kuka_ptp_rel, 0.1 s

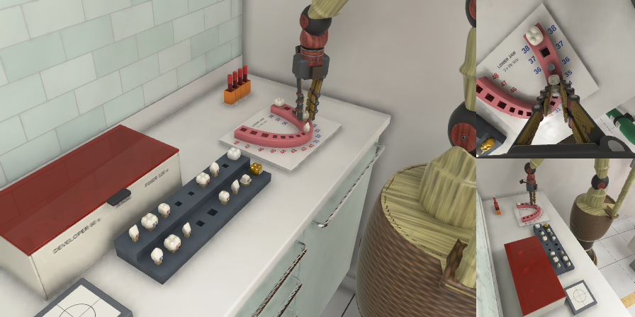R joints 27 12 31 97 1 38 -169, 502 -238 68, 1 0 -100, -62 -79 -1, 21. Torso joints 260. Camera 30 828 710, 45 -68 -58, -83 -56 0

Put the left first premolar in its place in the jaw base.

PTP_REL {A1 0.00, A2 0.13, A3 0.12, A4 0.00, A5 0.01, A6 -0.24, A7 -0.01}
GRIP(0.0)
